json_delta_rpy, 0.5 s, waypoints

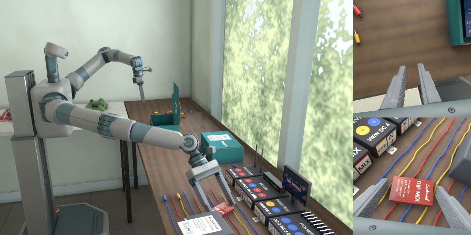R 730 -884 21, 31 -59 -74, -89 -46 0, 99. L 569 255 156, 13 0 -99, -5 -100 -1, 24. Base. Camera 388 -1771 655, 19 94 -30, 98 -20 -1

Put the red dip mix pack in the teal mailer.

{"right": {"position": {"x": 0.1, "y": 0.7, "z": 0.5}, "rotation": {"roll": 0.1, "pitch": 0.1, "yaw": 0.0}, "grip": 0.73}, "left": {"position": {"x": -0.1, "y": -0.2, "z": 0.0}, "rotation": {"roll": -0.1, "pitch": 0.0, "yaw": 0.0}}}
